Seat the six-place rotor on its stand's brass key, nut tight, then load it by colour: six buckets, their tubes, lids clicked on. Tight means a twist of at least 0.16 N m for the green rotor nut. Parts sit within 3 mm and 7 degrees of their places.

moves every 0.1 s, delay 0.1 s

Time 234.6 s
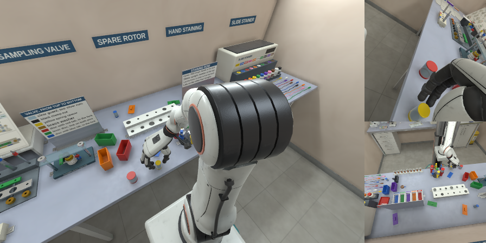C545 R470663341500600500407500464042t521535676i533599678m509598677r486557594l469555584e516531282 E468545

Ri500499500
Rt500504500i500496500m500496500
Ri500496500
Ri500495500m500496500
Rt500503500i500495500m500496500
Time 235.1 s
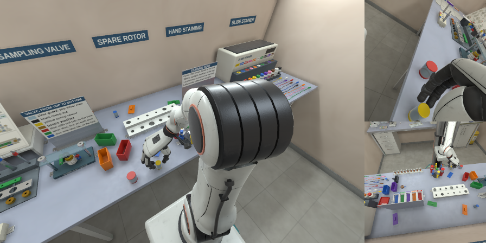C545 R470663341500600500407500464036t521538676i533595678m509595677r486557594l469555584e516531282 E468545

Ri500495500m500496500
Rt500503500i500495500m500496500
Rt500503500i500495500m500496500
Ri500495500m500496500
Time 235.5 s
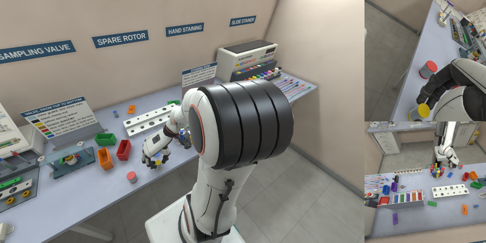C545 R470663341500600500407500464027t522541676i533589678m509590677r486557594l469555584e516531282 E468545

Rt500503500i500495500m500496500
Rt500503500i500499500m500496500
Rt500499500m500496500
Rt500503499i500497499m500499499
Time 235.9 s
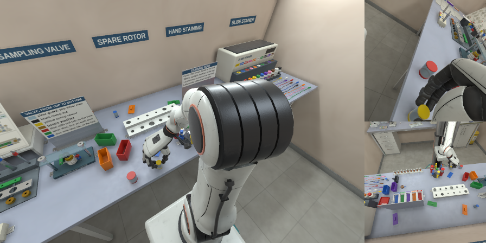C545 R470663341500600500407500464022t522542677i534586678m509586678r486557594l469555584e516531282 E468545

Rt501510497i499493498m500497498r500501497l501501498
Rt501512497r500500496l501501496
R500496500t501512497m500496498r500500496
R500490500t501513497i499494498m500495498r500500496l501501496
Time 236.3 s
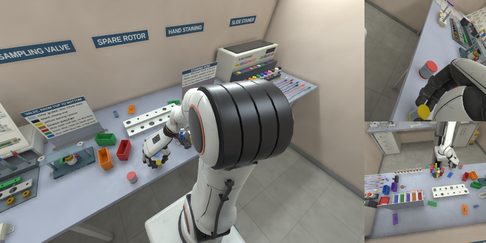C545 R470663341500600500407500464020t522543676i534584678m509585677r486557591l470556581e516531282 E468545

R506482504500501500500i499493498r500500496l501501497
R517475511500504500500r500501496l501501497
R527470519500506500500t501514497m499494498r500501496l500501497
R533469523500507500500t501515496i498492497r500501496l500501497
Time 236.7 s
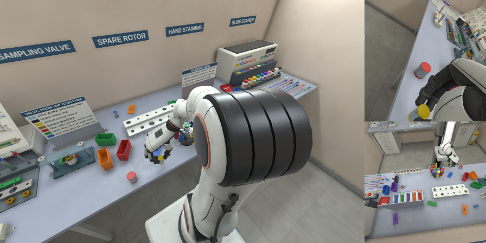C545 R474654344500600500405500468020t521544676i534584678m509585677r486558586l470557577e517531277 E468545

R537469526499508499500t502517495i498491497m499492497r500501496l500501497
R537471526499508499500r499501496l500501497
R537471527500508499500r499501497
R538470527500508498500
